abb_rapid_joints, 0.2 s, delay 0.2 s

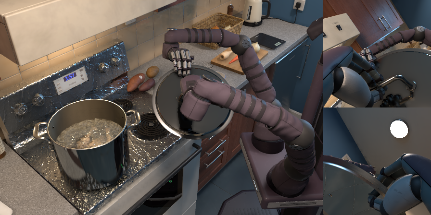R joints 27 21 44 71 72 84 -90, 512 -31 418, -7 94 -35, -15 34 93, 0, tips 16 38 139, 21 50 140, 5 48 140, -12 46 137, -27 46 119. L joints 22 16 44 59 41 92 -62, 489 90 403, -8 -60 -79, 1 80 -61, 0, tips 13 -40 138, 21 -44 141, 4 -43 139, -12 -42 136, -28 -51 121. Torso joints 436. Camera 655 1115 1130, -3 -79 -61, -100 5 -1
T_ROB_R: MoveAbsJ [26.7,21.2,44.1,70.9,71.6,84.0,-90.3], vmax, fine, tool0;
T_ROB_R: g_MoveTo 0.0;
T_ROB_R: Set_thumb [15.6,38.4,138.6];
T_ROB_R: Set_index [21.1,49.9,140.2];
T_ROB_R: Set_middle [4.7,48.4,139.8];
T_ROB_R: Set_ring [-12.3,46.1,136.6];
T_ROB_R: Set_little [-26.6,46.0,119.5];
T_ROB_L: MoveAbsJ [21.7,16.0,44.3,58.9,40.9,91.6,-62.3], vmax, fine, tool0;
T_ROB_L: g_MoveTo 0.0;
T_ROB_L: Set_thumb [13.4,-40.3,138.0];
T_ROB_L: Set_index [21.1,-43.7,140.9];
T_ROB_L: Set_middle [3.7,-43.3,138.7];
T_ROB_L: Set_ring [-12.5,-42.4,136.2];
T_ROB_L: Set_little [-27.6,-51.0,120.9];
Set_torso [435.9];

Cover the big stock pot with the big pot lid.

T_ROB_R: MoveAbsJ [25.6,33.2,47.5,70.5,78.5,87.6,-102.9], vmax, fine, tool0;
T_ROB_R: g_MoveTo 0.2;
T_ROB_R: Set_thumb [11.8,70.6,123.5];
T_ROB_R: Set_index [17.2,23.1,123.7];
T_ROB_R: Set_middle [4.9,41.3,136.6];
T_ROB_R: Set_ring [-12.1,43.4,134.9];
T_ROB_R: Set_little [-27.8,46.6,120.1];
T_ROB_L: MoveAbsJ [14.1,15.2,43.3,51.0,28.1,91.8,-53.3], vmax, fine, tool0;
T_ROB_L: Set_thumb [19.9,-75.4,119.2];
T_ROB_L: Set_index [17.2,-21.1,127.6];
T_ROB_L: Set_middle [5.2,-34.9,133.8];
T_ROB_L: Set_ring [-12.5,-42.2,136.2];
T_ROB_L: Set_little [-27.2,-48.3,119.9];
